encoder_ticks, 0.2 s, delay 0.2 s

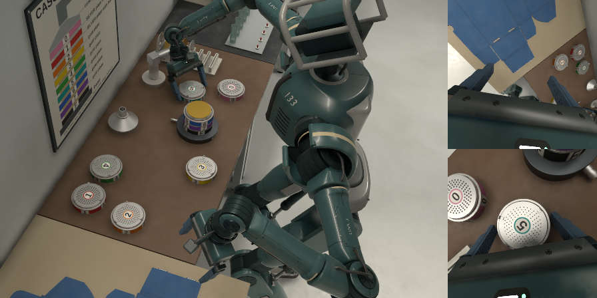R joints 89 63 -118 83 -59 77 -126, 388 -356 779, -36 35 -87, 70 71 0, 110. L joints 121 106 -95 123 -86 93 -132, 335 447 1014, 36 -8 -93, 45 -86 25, 110. Torso joints 337. Base. Camera 344 1127 2141, -4 -67 -74, -100 -3 9
3064,2765,705,2993,1376,2927,611,110,3423,3249,964,3444,1072,3108,548,110,337,0,0,2048

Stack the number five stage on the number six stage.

3063,2765,705,2992,1376,2927,611,90,3423,3248,964,3444,1072,3108,548,110,337,0,0,2048
